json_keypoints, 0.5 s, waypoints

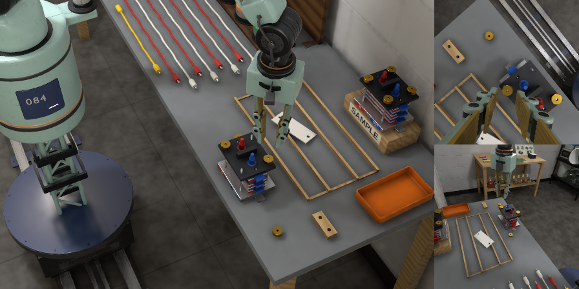R 624 486 213, 1 0 -100, -75 -66 -1, 35. Base. Camera 1538 -120 1428, -59 29 -75, 45 89 -1
{"arm": {"points": [622.1, 486.4, 332.7, 644.5, 504.2, 213.0, 603.2, 467.6, 212.5]}, "base": [0.0, 0.0, 0.000]}

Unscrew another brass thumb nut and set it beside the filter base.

{"arm": {"points": [619.2, 487.2, 248.5, 643.5, 500.9, 128.6, 594.9, 474.6, 128.5]}, "base": [0.0, 0.1, 0.000]}
